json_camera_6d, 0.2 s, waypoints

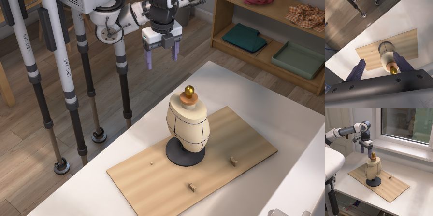R -2 -147 1197, -1 70 71, 87 -34 35, 80. Base. Camera 1121, 0 -70 -71
{"arm": {"position": [-0.002, -0.147, 1.197], "rotation": [-0.486, -0.627, 0.609, 0.874, -0.340, 0.349], "gripper": 0.080}, "base": [0.000, 0.000, 0.000]}

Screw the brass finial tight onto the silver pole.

{"done": true}
